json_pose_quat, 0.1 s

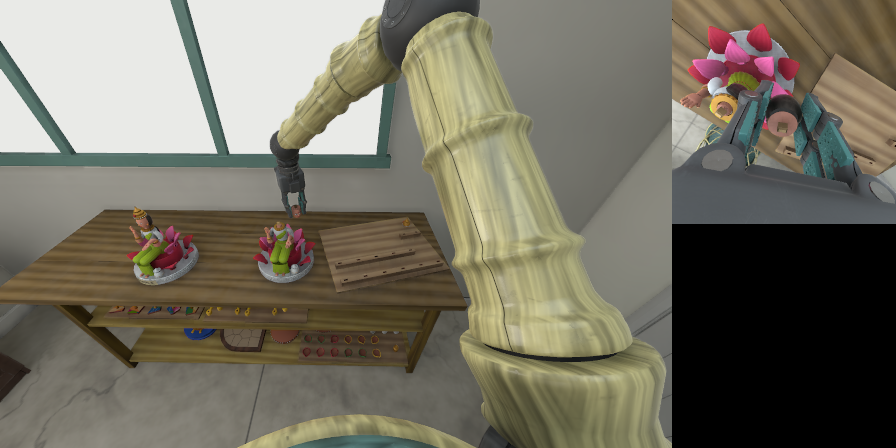R 854 -123 217, 4 -3 -100, 9 -99 4, 36. Base. Head -19 38. Camera 132 -29 702, 75 -25 -61, -32 -95 0
{"arm": {"position": [0.854, -0.123, 0.217], "rotation": [0.018, 0.999, 0.047, 0.019], "gripper": 0.036}, "base": [0.000, 0.000, 0.000], "head": [-0.329, 0.660]}

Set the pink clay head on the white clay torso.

{"arm": {"position": [0.847, -0.093, 0.240], "rotation": [0.026, 0.997, -0.066, 0.019], "gripper": 0.026}}
